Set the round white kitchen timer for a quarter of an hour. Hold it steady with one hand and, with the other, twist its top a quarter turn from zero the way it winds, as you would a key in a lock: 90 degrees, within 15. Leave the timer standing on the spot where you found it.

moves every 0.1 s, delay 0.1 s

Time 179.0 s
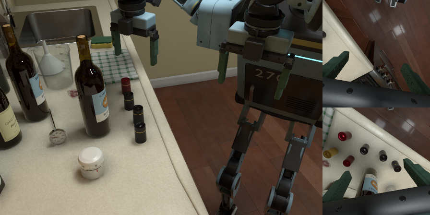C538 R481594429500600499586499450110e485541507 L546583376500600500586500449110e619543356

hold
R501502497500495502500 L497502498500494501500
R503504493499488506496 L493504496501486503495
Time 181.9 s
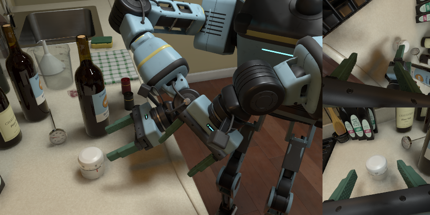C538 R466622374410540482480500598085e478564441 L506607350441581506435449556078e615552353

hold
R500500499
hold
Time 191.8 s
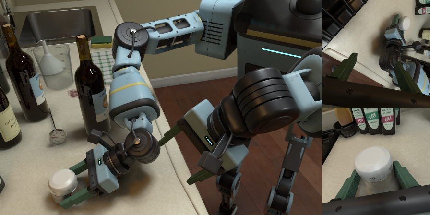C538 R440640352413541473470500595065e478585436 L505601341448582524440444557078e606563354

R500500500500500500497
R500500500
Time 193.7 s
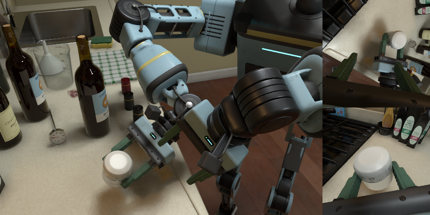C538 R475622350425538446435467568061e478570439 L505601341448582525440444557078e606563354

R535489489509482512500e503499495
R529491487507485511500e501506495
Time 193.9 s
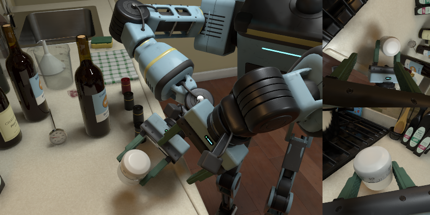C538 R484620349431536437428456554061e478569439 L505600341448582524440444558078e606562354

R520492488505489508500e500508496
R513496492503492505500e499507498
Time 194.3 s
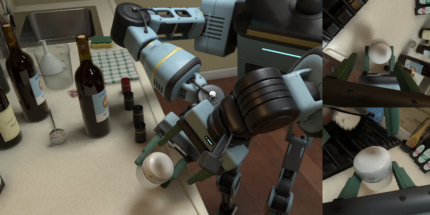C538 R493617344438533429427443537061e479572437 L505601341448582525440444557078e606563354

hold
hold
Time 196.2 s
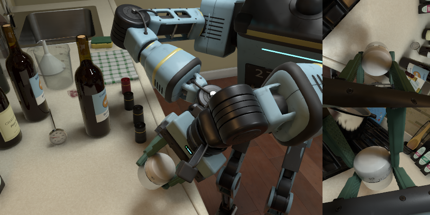C538 R494617344439533428427442536061e478573437 L498609345448582525440445558061e599569358

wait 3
L500500500492513504500
L500500500484526508500
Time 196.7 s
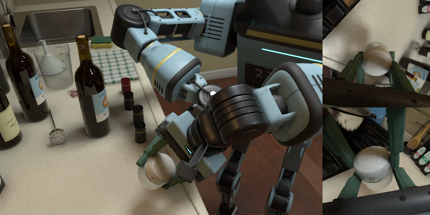C538 R494617344439533428427442536061e478573437 L498610345448582524440445558061e599569358

L500500500478535511500
L500499500474541512500
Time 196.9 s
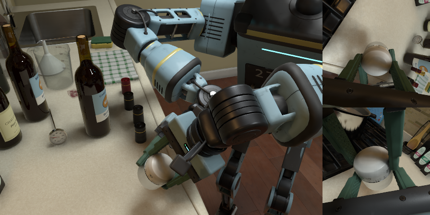C538 R494617344439533428427442536061e478573437 L498610345448582525455450574061e599570358

L500499501473543513500
L500500501472544513500
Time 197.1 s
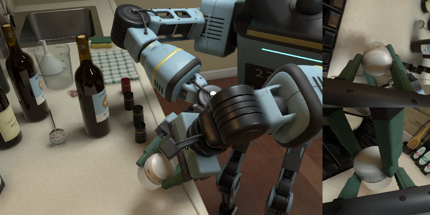C538 R494617344439533428427442536061e478573437 L498609345448582524485463592061e599570358

L500500501473543513500
L500500501474541512500
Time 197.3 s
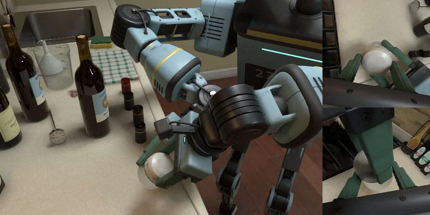C538 R494617344439533428427442536061e478573437 L498609345448582524519483597061e600571357

L500500501480531509500
L500500501488520505517
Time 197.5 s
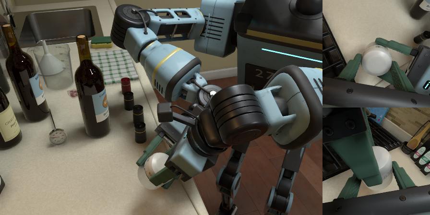C538 R494617344439533428427442536061e478573437 L498609345448582524548505587061e600572357

L500500501494510503500
L500500500498503501500
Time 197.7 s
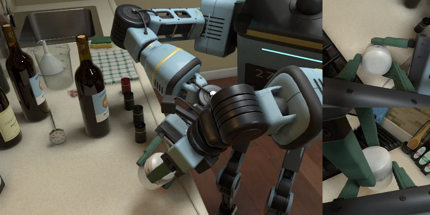C538 R494617344439533428427442536061e478573437 L498609345448582524561516578069e600572357

hold
hold
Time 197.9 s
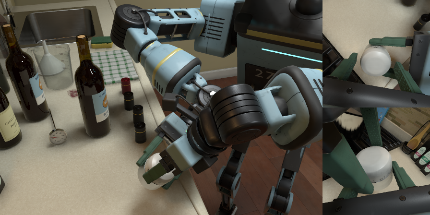C538 R494617344439533428427442536061e478573437 L498609345448582524563518576078e600572357

hold
L506491498
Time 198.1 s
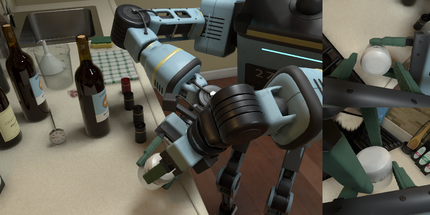C538 R494617344439533428427442536061e478573437 L498609345448582524563518576078e600572357

R500499501 L512481494
R496500503499503498500 L517474492e514482491
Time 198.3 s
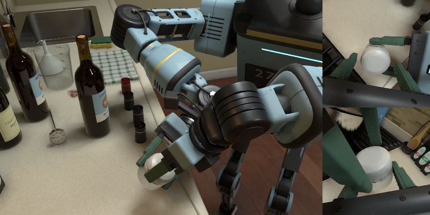C538 R494617344439533428427442536061e479573437 L500607344448582524563518576078e601572356

R491501506497506496500 L517474493e516481493
R484501511496510493500 L513479494
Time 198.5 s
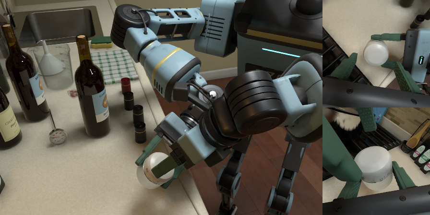C538 R493617345437533430427444539061e478573437 L504601343448582524563518576078e604568354

R478502515494514491500 L509487496
R473501518492518490500e494510508
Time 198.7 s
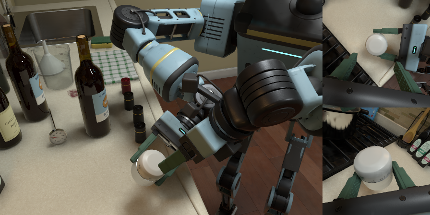C538 R489617347434535434427450547061e477574439 L506597341448582524563518576078e607565353

R470502520491520489500 L501498499
R469502521490521489500
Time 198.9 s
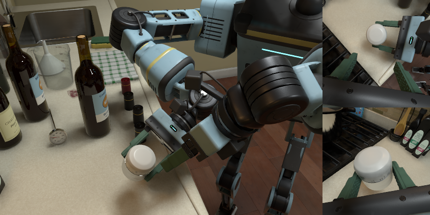C538 R483618352428536442431459560061e476575440 L507597341448582524563518576078e608564352

R469501521489522490500
R470503521489522492500e497501506
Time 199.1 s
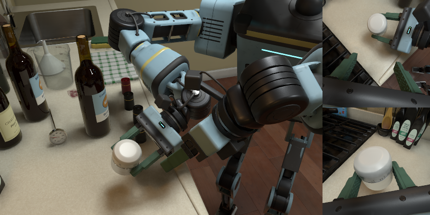C538 R476618356422538451439470573061e475577443 L507596341448582524563518576078e608564353

R470504520489522493500e498498505
R471507520488521494500e500496502
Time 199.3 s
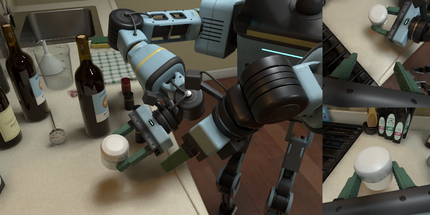C538 R469619361417540461450480584061e474578444 L507596341448582524563518576078e608564353

R472511519488521495500e499500502
R475517517490518496500e499507500
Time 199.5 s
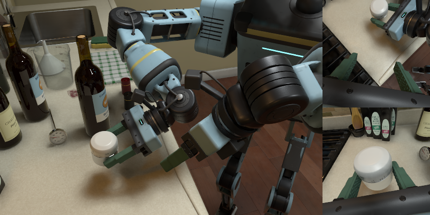C538 R463621365413540471464490593061e474577445 L507596341448582524563518576078e608563353

R479524513492513498500e500507498
R483528509495507499500e500508498
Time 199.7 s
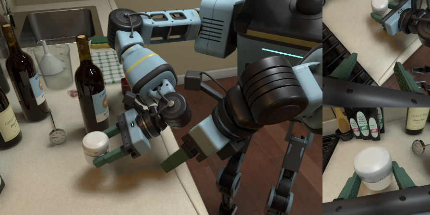C538 R457626368411541479476497597061e473578445 L507596341448582524563518576078e608564353

R489529504
R494527503
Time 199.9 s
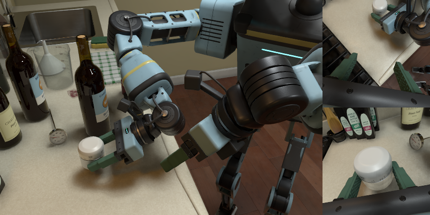C538 R454632370411541482480501598061e473580445 L507596341448582524563518576078e608564353

R497520501
R499512500
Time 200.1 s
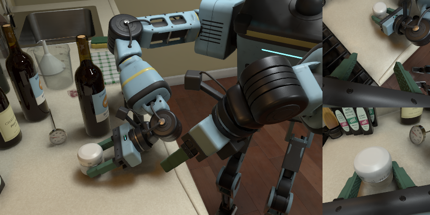C538 R453637370411541481480501598061e473582445 L507596341448582524563518576078e608564353

R500506500501500500517
R500502500
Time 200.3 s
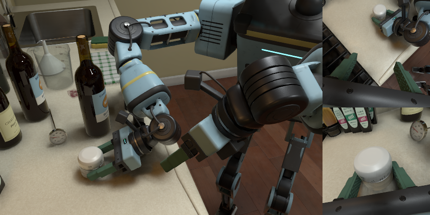C538 R453640370411541481480500598061e473584444 L507596341448582524563518576078e608564353

R500501500500500500500
hold
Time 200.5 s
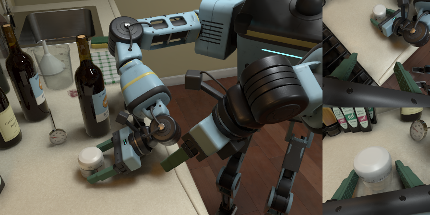C538 R453640370411541482480500598078e473584444 L507596341448582524563518576078e608564353

hold
hold
R509493502
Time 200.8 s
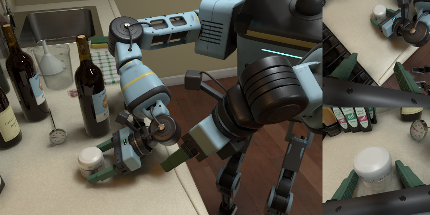C538 R453640370411541482480500598078e473584444 L507596341448582524563518576078e608564353

R518484504
R524476505
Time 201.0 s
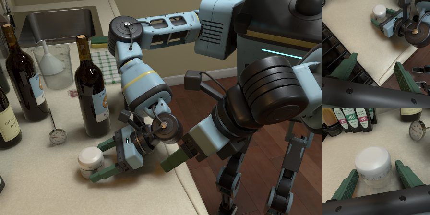C538 R455638371411541482480500598078e473583444 L507596341448582524563518576078e608564353

R525472505
R525469505
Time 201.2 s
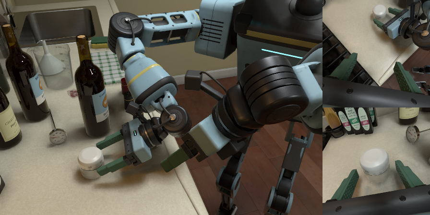C538 R461632372411541481480500598078e474581444 L507596341448582524563518576078e608564353

R522469505e505477496
R518474504
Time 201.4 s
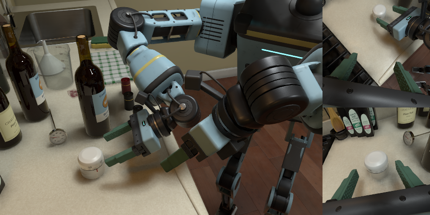C538 R466626373411541481480500598078e474577443 L507596341448582524563518576078e608564353

R512481503
R506491501
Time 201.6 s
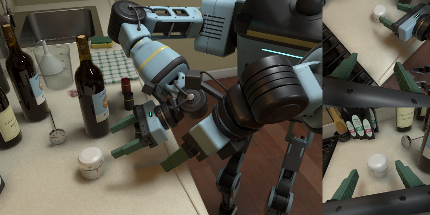C538 R469620374411541481480500598078e476572443 L507596341448582524563518576078e608564353

L500500500
R500500500
